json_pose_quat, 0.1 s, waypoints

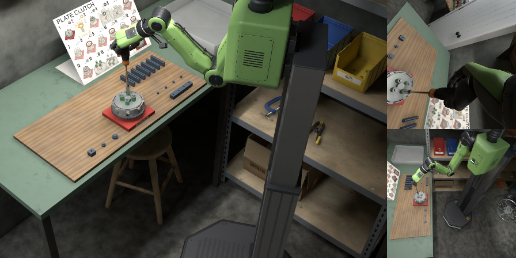R 529 -224 1170, 30 -51 -81, 85 53 -1, 27, tips 16 24 124, 24 66 125, 7 67 125, -10 44 55. Base. Camera -8 1325 2317, 12 -72 -69, -98 -20 4
{"arm": {"position": [0.529, -0.224, 1.170], "rotation": [0.268, 0.459, 0.832, -0.156], "gripper": 0.027, "thumb": [0.016, 0.024, 0.124], "index": [0.024, 0.066, 0.125], "middle": [0.007, 0.067, 0.125], "ring": [-0.010, 0.044, 0.055]}, "base": [0.000, 0.000, 0.000]}

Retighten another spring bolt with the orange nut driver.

{"arm": {"position": [0.527, -0.224, 1.166], "rotation": [0.270, 0.453, 0.835, -0.154], "gripper": 0.012, "thumb": [0.017, 0.043, 0.119], "index": [0.023, 0.057, 0.123], "middle": [0.006, 0.059, 0.122], "ring": [-0.010, 0.043, 0.056]}}
